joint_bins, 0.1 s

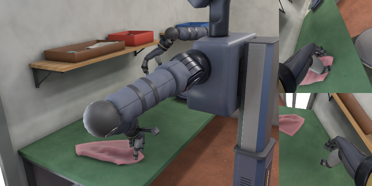R joints 100 57 -89 125 78 -64 38, 471 -139 293, 0 -1 -100, 82 57 0, 41, tips 15 19 124, 22 75 125, 4 75 125, -13 76 122, -28 77 109. L joints 39 82 -86 136 43 -28 -1, 297 214 38, 10 4 -99, -39 92 0, 38, tips 15 -20 124, 21 -73 125, 4 -73 125, -12 -74 122, -27 -76 109. Torso joints 729. Base. Camera -365 957 647, 62 -72 -32, -77 -63 -5

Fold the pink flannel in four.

128 128 128 128 128 128 128 110 128 128 128 128 128 128 128 128 128 128 128 128 128 128 128 130 131 130 132 133 126 126 102 128 128 128 128 128 128 128 128 128 128 128 128 128 128 128 128 128 128 128
